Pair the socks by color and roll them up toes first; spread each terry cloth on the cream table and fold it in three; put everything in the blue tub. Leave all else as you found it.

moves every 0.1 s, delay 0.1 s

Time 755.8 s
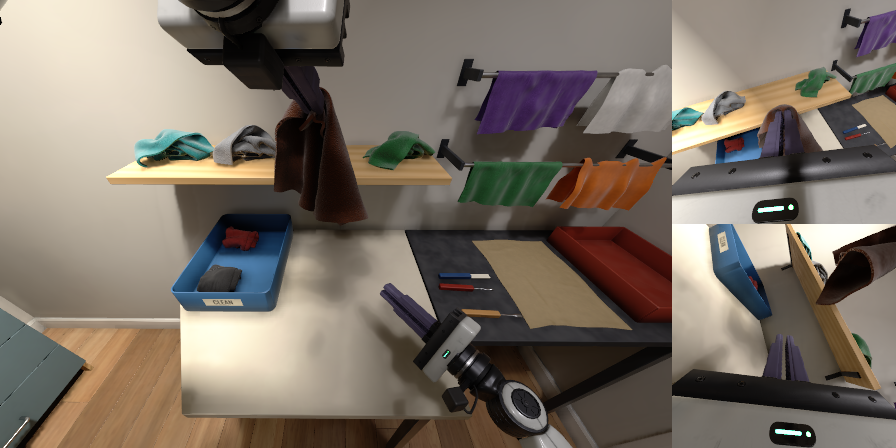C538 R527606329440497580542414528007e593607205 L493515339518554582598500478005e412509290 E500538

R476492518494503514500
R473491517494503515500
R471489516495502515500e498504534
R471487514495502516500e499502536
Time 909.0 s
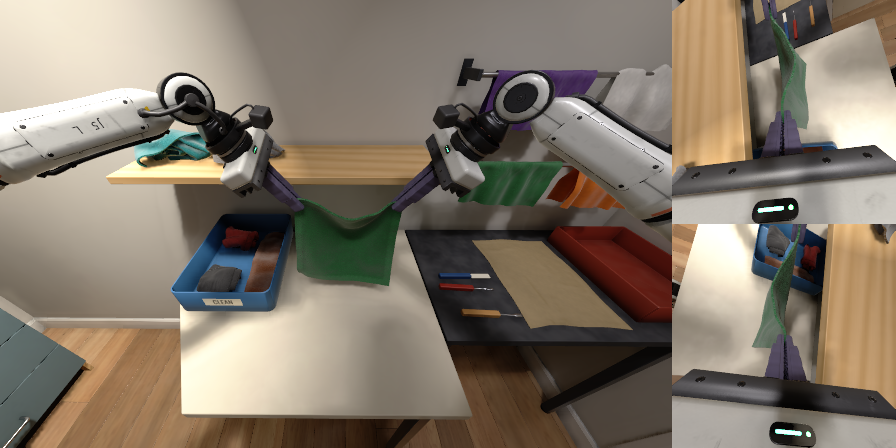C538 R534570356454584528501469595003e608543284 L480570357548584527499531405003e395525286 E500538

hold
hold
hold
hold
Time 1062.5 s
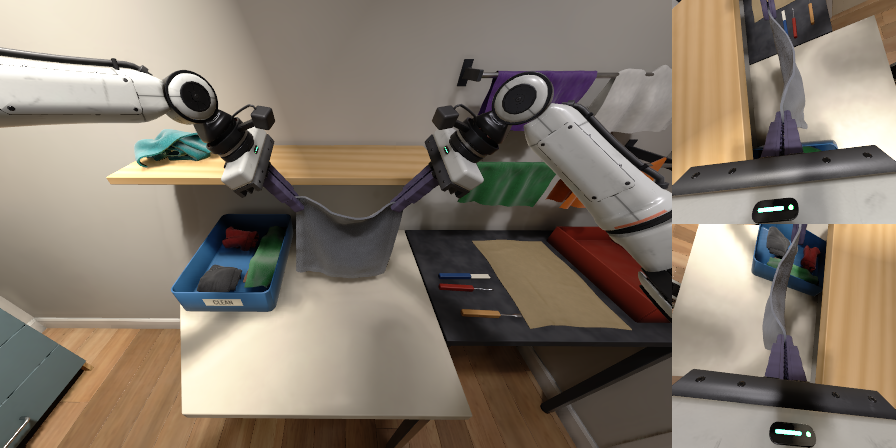C538 R533570356454584528501469595003e604552286 L480570357546584527499531405003e401504281 E500538

hold
hold
hold
hold
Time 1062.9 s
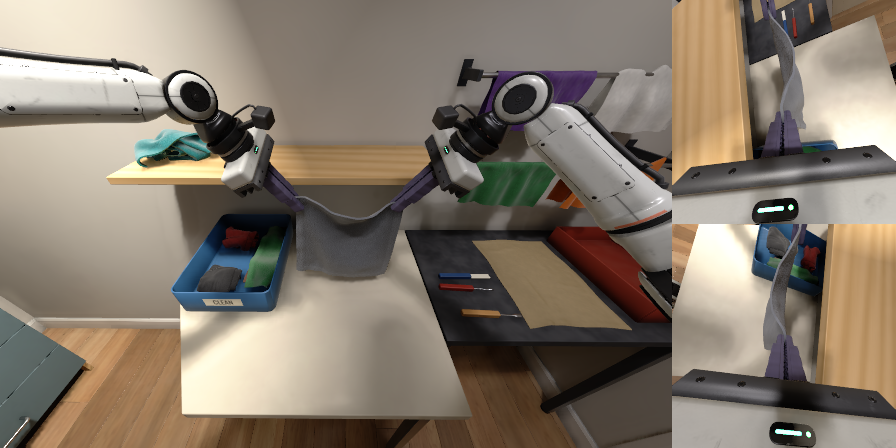C538 R533570356454584528501469595003e604552286 L480570357546584527499531405003e401504281 E500538

hold
hold
hold
hold
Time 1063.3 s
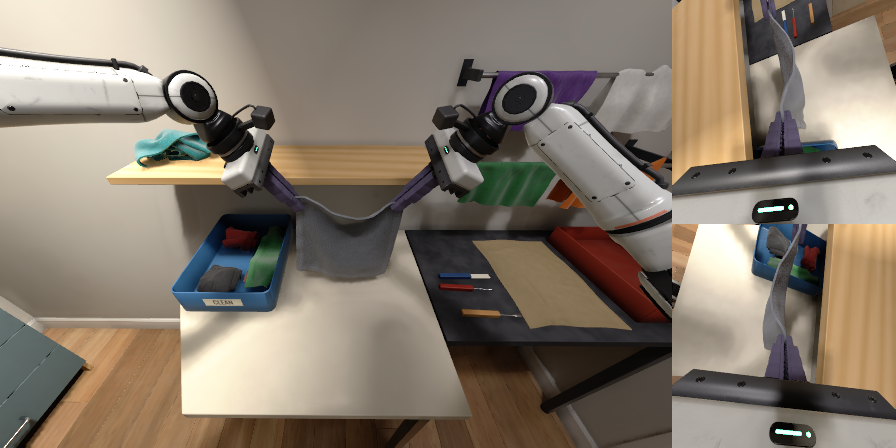C538 R533570356454584528501469595003e604552286 L480570357546584527499531405003e401504281 E500538

hold
R501501501 L500501501
R503506505 L498506505499500500500
R504512509500500499500 L497512509499500501500
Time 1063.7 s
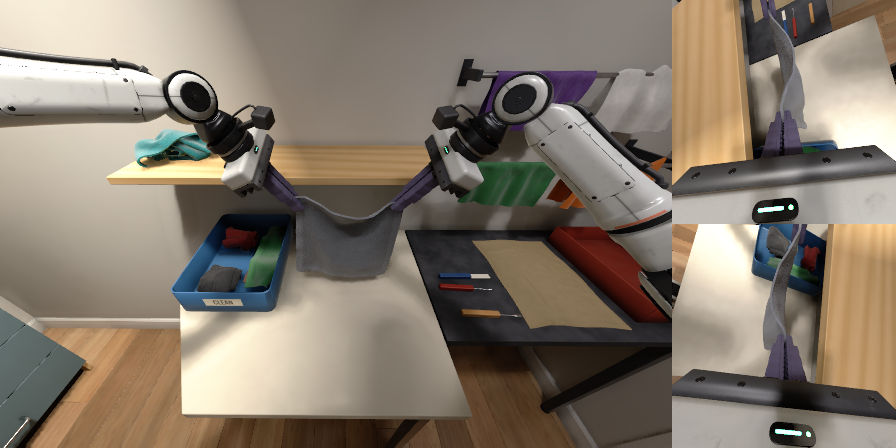C538 R533570357454584528501469595003e604552286 L480570357546584527499531405003e401504281 E500538

R505519510500501498500 L496519510499499501500
R506523508500501498500 L496523508500499502500e504506505
R504525500501500498500 L497525500501499501500e500503501
R501525492502500499500 L499524492502499500500
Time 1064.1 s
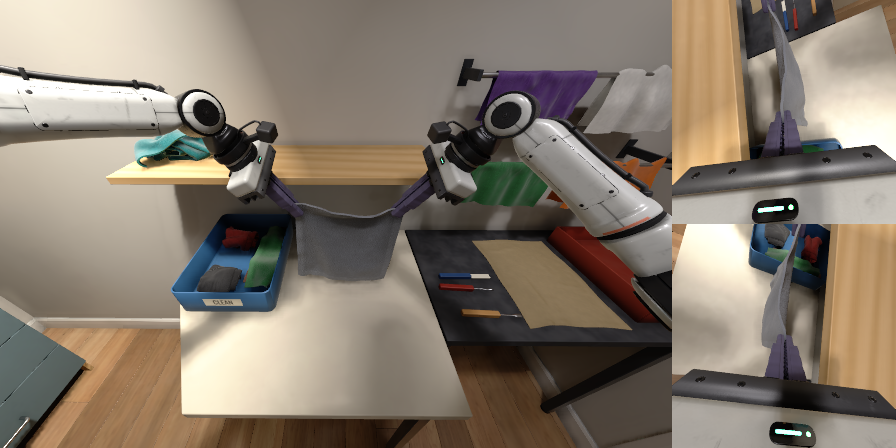C538 R536577360455585528501469595003e603554286 L478578361545585527499531405003e403508284 E500538

R500525484502500500500 L499524485502500500500
R500524481502500500500e517512482 L499524480501500500500e487508495
R500523481502500500500 L500524480501500500500e486511496
R499523481 L500523481501500500500e487513497
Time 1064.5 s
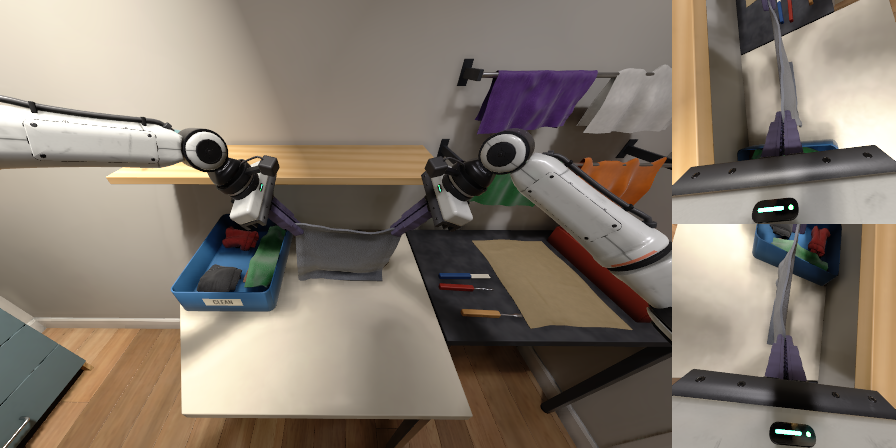C538 R536588355456584531501466594003e609560280 L478588355545585530499533406003e399509283 E500538

R500523481501500500500 L499522481501500500500e488511496
R500522481 L499522481501500500500e489511496
R500521480502499500500 L500521480501500500500e490511497
R500521480 L500521479501500500500e489515497
